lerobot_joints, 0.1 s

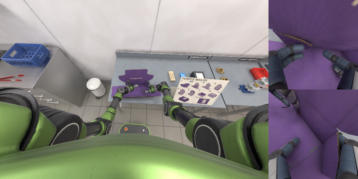R joints 5 22 39 52 -83 -26, 595 -80 32, 54 67 -51, 84 -43 32, 76, tips 0 -47 145, 12 46 147, -12 46 147. L joints -11 0 73 77 -37 45, 592 53 51, 70 -14 -70, 9 -96 27, 45, tips 0 32 130, 12 -29 130, -12 -30 131. Torso joints 759. Base. Camera 94 4 944, 44 3 -90, 7 -100 0
{"right_j1.pos": 5.1, "right_j2.pos": 21.7, "right_j3.pos": 39.4, "right_j4.pos": 51.7, "right_j5.pos": -83.5, "right_j6.pos": -25.8, "right_grip.pos": 60, "right_thumb_x.pos": 0.0, "right_thumb_y.pos": -47.1, "right_thumb_z.pos": 145.2, "right_index_x.pos": 11.5, "right_index_y.pos": 45.6, "right_index_z.pos": 147.0, "right_middle_x.pos": -11.5, "right_middle_y.pos": 45.9, "right_middle_z.pos": 147.0, "left_j1.pos": -11.2, "left_j2.pos": 0.3, "left_j3.pos": 72.6, "left_j4.pos": 76.9, "left_j5.pos": -37.3, "left_j6.pos": 44.9, "left_grip.pos": 35, "left_thumb_x.pos": 0.0, "left_thumb_y.pos": 32.0, "left_thumb_z.pos": 129.7, "left_index_x.pos": 11.5, "left_index_y.pos": -29.3, "left_index_z.pos": 130.0, "left_middle_x.pos": -11.5, "left_middle_y.pos": -30.2, "left_middle_z.pos": 130.7, "t1.pos": 758.6, "forward.pos": 0.0, "left.pos": 0.0, "turn_left.pos": 0.0}

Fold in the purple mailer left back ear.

{"right_j1.pos": 4.8, "right_j2.pos": 21.2, "right_j3.pos": 39.3, "right_j4.pos": 51.2, "right_j5.pos": -82.1, "right_j6.pos": -26.1, "right_grip.pos": 58, "right_thumb_x.pos": 0.0, "right_thumb_y.pos": -48.1, "right_thumb_z.pos": 145.4, "right_index_x.pos": 11.5, "right_index_y.pos": 38.6, "right_index_z.pos": 146.1, "right_middle_x.pos": -11.5, "right_middle_y.pos": 44.6, "right_middle_z.pos": 147.3, "left_j1.pos": -10.9, "left_j2.pos": 0.0, "left_j3.pos": 72.9, "left_j4.pos": 76.8, "left_j5.pos": -37.8, "left_j6.pos": 44.8, "left_grip.pos": 36, "left_thumb_x.pos": 0.0, "left_thumb_y.pos": 31.5, "left_thumb_z.pos": 129.3, "left_index_x.pos": 11.5, "left_index_y.pos": -29.5, "left_index_z.pos": 129.8, "left_middle_x.pos": -11.5, "left_middle_y.pos": -30.0, "left_middle_z.pos": 130.4, "t1.pos": 758.1, "forward.pos": 0.0, "left.pos": 0.1, "turn_left.pos": 0.0}
